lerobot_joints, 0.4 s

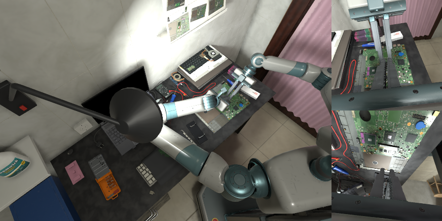R joints 76 27 -81 89 112 -72 -63, 573 19 121, -31 56 -77, -88 -48 0, 13. L joints 86 47 -104 128 48 -34 39, 560 38 138, 37 -67 -64, -87 -48 0, 4. Torso joints 642. Base. Camera 24 460 1131, 47 -4 -88, -19 -98 -5
{"right_j1.pos": 75.9, "right_j2.pos": 26.8, "right_j3.pos": -80.9, "right_j4.pos": 88.7, "right_j5.pos": 112.4, "right_j6.pos": -72.1, "right_j7.pos": -63.3, "right_grip.pos": 11, "left_j1.pos": 86.4, "left_j2.pos": 47.2, "left_j3.pos": -103.8, "left_j4.pos": 127.8, "left_j5.pos": 48.3, "left_j6.pos": -34.1, "left_j7.pos": 39.0, "left_grip.pos": 3, "t1.pos": 642.0, "forward.pos": 0.0, "left.pos": 0.0, "turn_left.pos": 0.0}

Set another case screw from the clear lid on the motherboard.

{"right_j1.pos": 75.8, "right_j2.pos": 27.0, "right_j3.pos": -80.9, "right_j4.pos": 88.6, "right_j5.pos": 112.4, "right_j6.pos": -72.2, "right_j7.pos": -63.5, "right_grip.pos": 11, "left_j1.pos": 86.3, "left_j2.pos": 47.4, "left_j3.pos": -103.9, "left_j4.pos": 127.9, "left_j5.pos": 48.2, "left_j6.pos": -34.0, "left_j7.pos": 38.9, "left_grip.pos": 5, "t1.pos": 642.0, "forward.pos": 0.0, "left.pos": 0.0, "turn_left.pos": 0.0}
